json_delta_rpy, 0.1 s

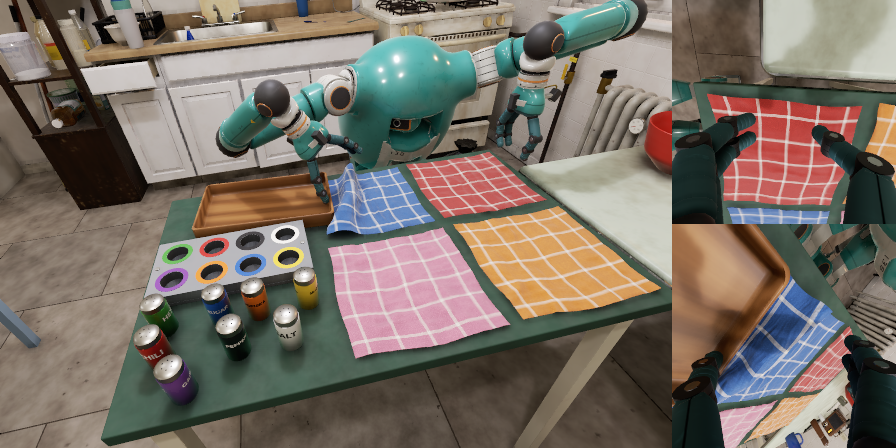R 411 -293 65, -3 55 -83, -61 65 45, 126, tips 0 -77 144, 12 74 147, -12 74 147. L 447 137 79, 1 0 -100, 100 1 1, 61, tips 0 40 145, 12 -39 147, -12 -39 147. Base. Camera 1133 -426 480, -78 12 -61, 20 98 -6

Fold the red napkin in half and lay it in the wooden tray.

{"right": {"position": {"x": 3.8, "y": 13.0, "z": 0.5}, "rotation": {"roll": 0.5, "pitch": -0.8, "yaw": 2.8}}}
